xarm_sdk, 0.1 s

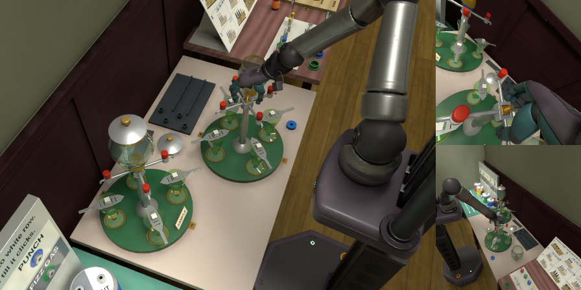R 470 -195 268, 1 0 -100, 96 29 1, 58, tips 15 10 124, 24 83 126, 7 82 125, -10 41 61, -21 40 56. Base. Camera 143 721 1335, 25 -53 -81, -89 -45 2
arm.set_servo_cartesian([470.1, -194.6, 268.5, 179.3, 0.1, 106.7])
arm.set_gripper_position(509)
arm.move_thumb(14.8, 10.1, 124.3)
arm.move_index(24.1, 82.9, 125.7)
arm.move_middle(6.5, 82.3, 125.4)
arm.move_ring(-9.9, 41.2, 61.3)
arm.move_little(-21.5, 39.7, 55.6)
base.move(0.0, 0.0, 0.0)

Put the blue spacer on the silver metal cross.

arm.set_servo_cartesian([470.2, -194.1, 269.8, 179.3, 0.0, 106.7])
arm.set_gripper_position(503)
arm.move_thumb(14.7, 11.0, 124.3)
arm.move_index(24.2, 82.9, 125.6)
arm.move_middle(6.5, 83.3, 125.5)
arm.move_ring(-9.9, 41.0, 64.2)
arm.move_little(-21.5, 39.6, 58.4)
base.move(0.1, -0.2, 0.0)
